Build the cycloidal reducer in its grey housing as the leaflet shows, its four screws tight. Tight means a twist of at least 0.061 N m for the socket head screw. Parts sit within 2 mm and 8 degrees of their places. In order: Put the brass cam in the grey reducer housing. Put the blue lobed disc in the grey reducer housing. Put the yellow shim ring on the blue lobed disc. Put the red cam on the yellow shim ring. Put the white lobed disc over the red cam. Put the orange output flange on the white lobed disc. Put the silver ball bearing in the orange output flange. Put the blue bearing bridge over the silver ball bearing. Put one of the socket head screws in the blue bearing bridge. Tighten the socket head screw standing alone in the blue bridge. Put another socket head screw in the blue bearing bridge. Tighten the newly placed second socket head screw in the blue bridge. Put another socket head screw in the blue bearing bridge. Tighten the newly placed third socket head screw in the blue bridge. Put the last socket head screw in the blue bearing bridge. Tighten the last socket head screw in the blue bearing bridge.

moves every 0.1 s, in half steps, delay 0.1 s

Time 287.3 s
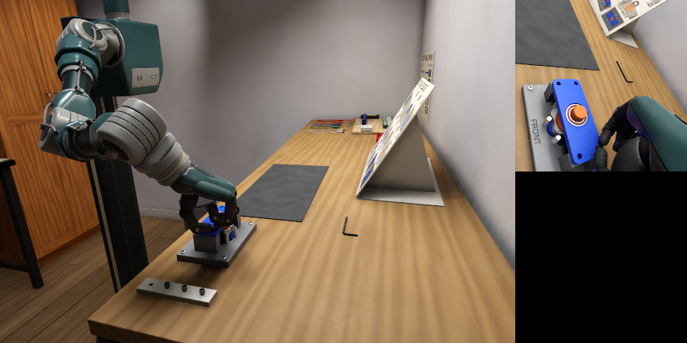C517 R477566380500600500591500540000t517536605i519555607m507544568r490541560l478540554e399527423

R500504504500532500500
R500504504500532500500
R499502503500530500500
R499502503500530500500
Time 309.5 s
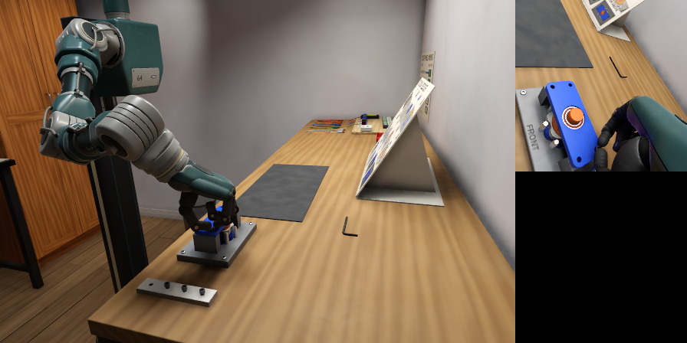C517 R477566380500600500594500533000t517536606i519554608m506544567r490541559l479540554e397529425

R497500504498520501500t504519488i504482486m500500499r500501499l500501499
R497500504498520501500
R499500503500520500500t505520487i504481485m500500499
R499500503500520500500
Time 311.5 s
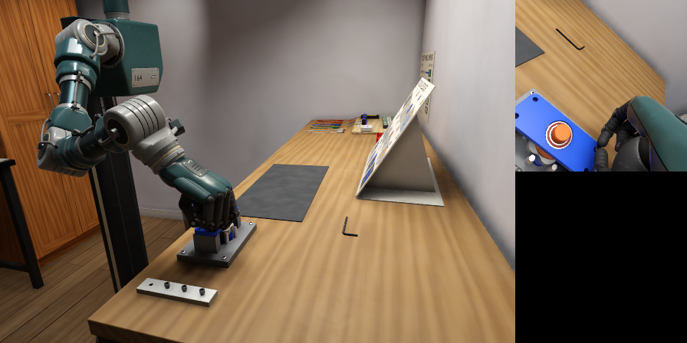C517 R477565380500600500597500477000t516537606i519553608m507545563r489543556l478541551e390538431

hold
R500502504
hold
R500502504500502500500
R500502504500508500500
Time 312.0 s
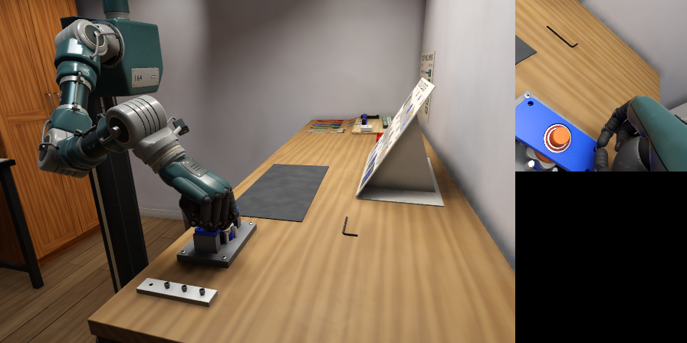C517 R477565379500600500596499471000t516537606i519553608m507545563r489543556l478541551e390538432

R500502504500516500500
R500502504500520500500
R500502504500520500500
R500502504500512500500
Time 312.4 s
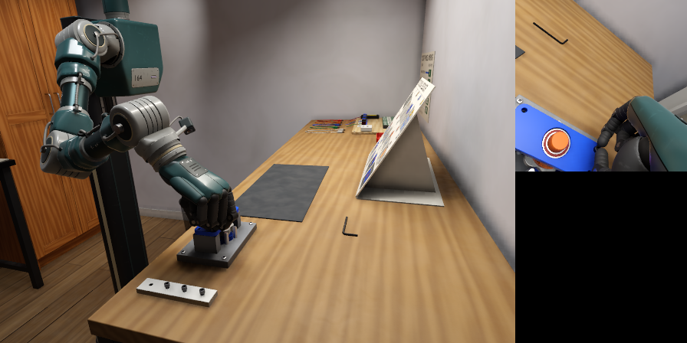C517 R476565379501600500592499460000t516537606i519553608m507545563r489543556l478541551e390540433

hold
hold
R500502504501510502500
R500502504501518502500
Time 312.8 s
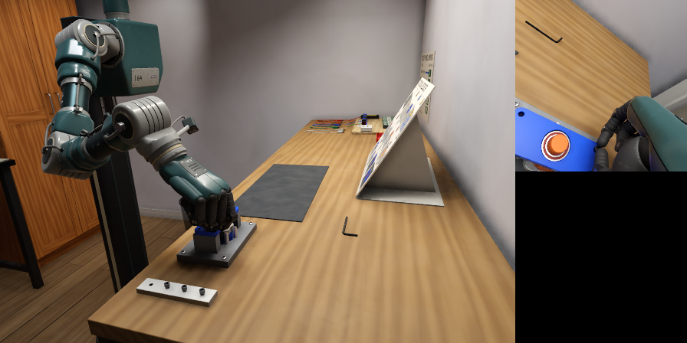C517 R476565379501600500590499456000t516537606i519553608m507545563r489543556l478541551e390540434

R500502504500520500500
R500502504500520500500
hold
hold
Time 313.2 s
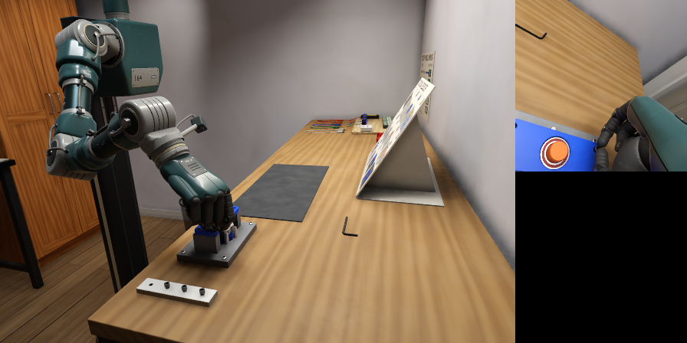C517 R476565379501600500583500444000t516537607i519553608m507545563r489543556l478541551e391542436

hold
R500502504500510500500
R500502504498518501500
R500502504498522501500e515510517
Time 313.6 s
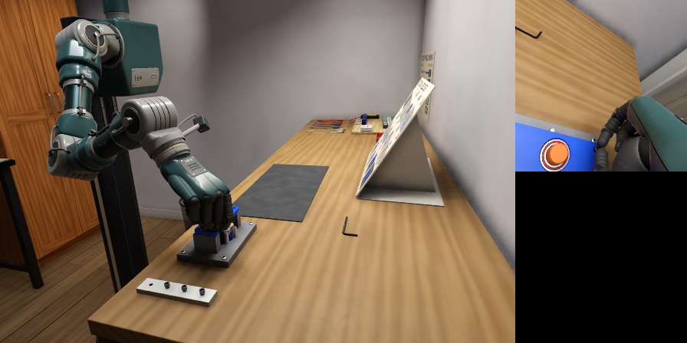C517 R476565379501600500580499440000t516537607i519553608m507545563r489543556l478541551e391542437

R500502504500520500500
R500502504500512500500
hold
hold
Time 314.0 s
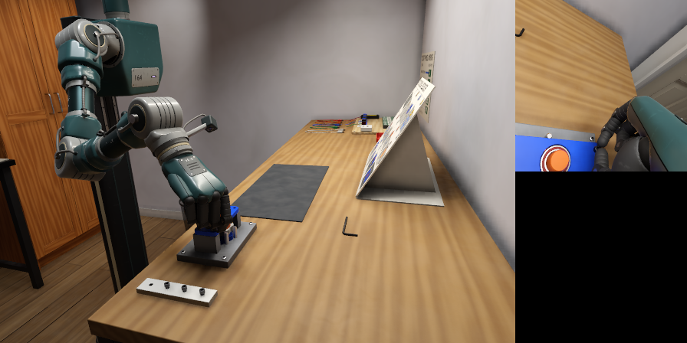C517 R476565379501600499573499431000t516537607i519553608m507545563r489543556l478541551e393544439

R502504504501510502500
R502504504501518502500t508527479l500501500
R500504504500520500500
R502504504500520500500
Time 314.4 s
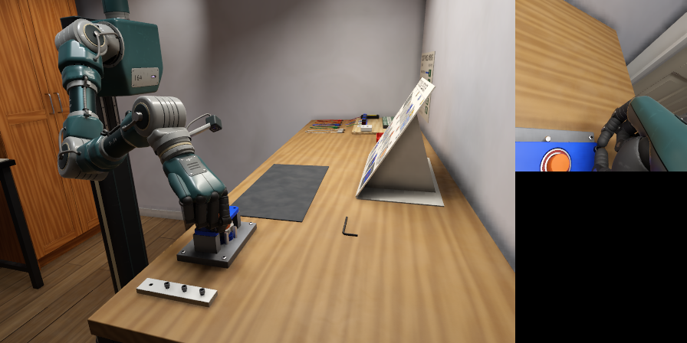C517 R476565379500600499567499425000t516537607i519553608m507545563r489543556l478542551e394544440

hold
hold
R502504504500502500500
hold
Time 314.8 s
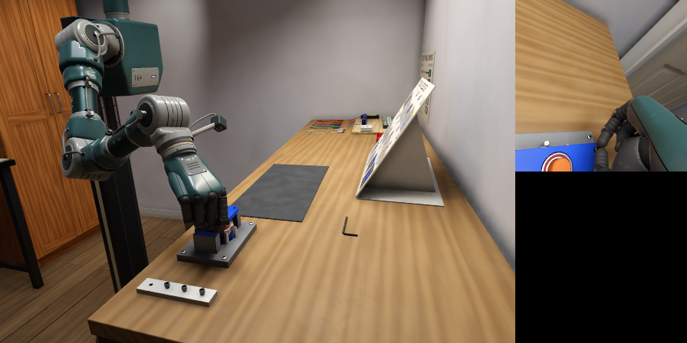C517 R476565379500600499561499421000t516537607i519553608m507545563r489543556l478542551e396545442

hold
R499498503500500500500
hold
hold
hold
